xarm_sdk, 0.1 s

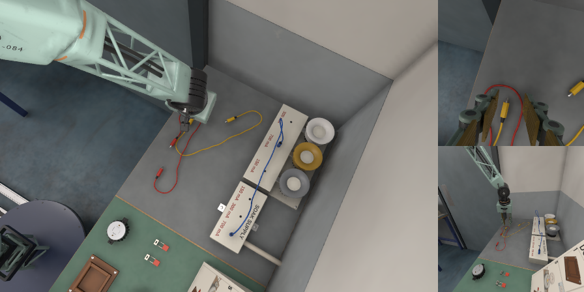R 795 -444 55, 25 14 -96, 16 -98 -10, 44. Base. Camera 443 -705 969, 30 13 -94, 51 -86 4
arm.set_servo_cartesian([795.0, -444.2, 54.7, -174.1, -15.6, 7.9])
arm.set_gripper_position(213)
base.move(0.0, 0.0, 0.0)

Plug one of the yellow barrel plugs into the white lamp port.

arm.set_servo_cartesian([805.4, -463.3, 67.0, -167.6, -12.0, 1.0])
base.move(0.0, -0.1, 0.0)
